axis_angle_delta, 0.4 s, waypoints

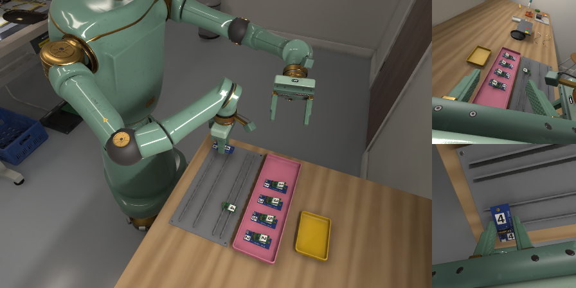R 532 -108 47, -1 1 -100, 10 -99 -1, 30. L 704 -51 190, 23 -86 -46, -97 -26 0, 81. Camera 785 -662 732, -30 60 -74, 89 45 0

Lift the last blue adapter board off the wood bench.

right position: 0.0 0.5 -0.2; rotation: 0.40 -0.14 -0.91 2.1; gripper: 2.7
left position: -0.1 -0.1 0.0; rotation: -0.27 0.08 -0.96 0.6
